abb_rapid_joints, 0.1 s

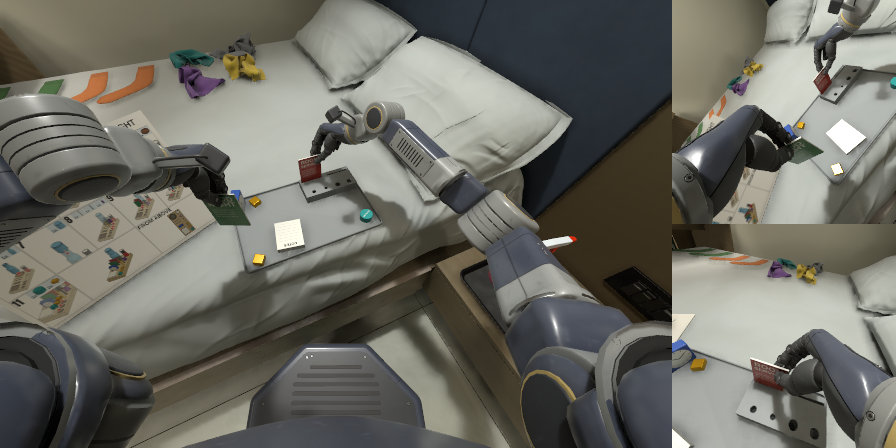R joints 11 69 -61 52 76 -52 13, 660 54 300, -14 49 -86, 92 39 8, 0, tips 15 39 124, 24 52 125, 6 52 125, -9 40 59, -21 41 54. L joints 67 92 -60 130 74 -93 61, 402 214 426, 7 0 -100, -100 -3 -7, 0, tips 15 -38 124, 24 -51 125, 6 -52 125, -11 -43 56, -22 -42 51. Torso joints 257. Base. Head 0 54. Camera 106 1 756, 58 0 -82, 0 -100 0
T_ROB_R: MoveAbsJ [10.6,69.4,-60.6,51.7,76.4,-52.0,13.2], vmax, fine, tool0;
T_ROB_R: g_MoveTo 0.0;
T_ROB_R: Set_thumb [15.2,38.9,123.9];
T_ROB_R: Set_index [23.8,52.2,125.3];
T_ROB_R: Set_middle [5.6,51.9,125.3];
T_ROB_R: Set_ring [-9.5,39.8,59.1];
T_ROB_R: Set_little [-21.4,40.7,53.6];
T_ROB_L: MoveAbsJ [67.3,91.7,-60.1,130.5,73.5,-93.0,61.3], vmax, fine, tool0;
T_ROB_L: g_MoveTo 0.0;
T_ROB_L: Set_thumb [15.2,-38.4,124.2];
T_ROB_L: Set_index [23.8,-51.0,125.5];
T_ROB_L: Set_middle [6.2,-52.4,125.1];
T_ROB_L: Set_ring [-10.5,-42.9,56.1];
T_ROB_L: Set_little [-21.9,-42.1,51.0];
Set_torso [257.1];
Set_base [0.0,0.0,0.0];
Set_head [-0.1,54.4];

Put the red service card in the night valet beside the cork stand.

T_ROB_R: MoveAbsJ [14.7,70.6,-60.9,58.8,74.6,-55.3,18.9], vmax, fine, tool0;
T_ROB_R: g_MoveTo 0.4;
T_ROB_R: Set_thumb [17.0,52.3,119.0];
T_ROB_R: Set_index [22.0,45.0,122.4];
T_ROB_R: Set_middle [5.3,45.2,122.1];
T_ROB_R: Set_ring [-9.5,39.8,57.9];
T_ROB_R: Set_little [-21.3,41.5,52.2];
T_ROB_L: MoveAbsJ [67.3,91.8,-59.9,130.5,73.6,-93.1,61.3], vmax, fine, tool0;
T_ROB_L: g_MoveTo 0.1;
T_ROB_L: Set_thumb [17.6,-52.3,119.2];
T_ROB_L: Set_index [21.7,-43.4,122.4];
T_ROB_L: Set_middle [5.4,-47.0,122.6];
T_ROB_L: Set_ring [-9.9,-42.4,56.0];
T_ROB_L: Set_little [-21.2,-41.3,51.7];
Set_base [0.1,0.0,0.0];
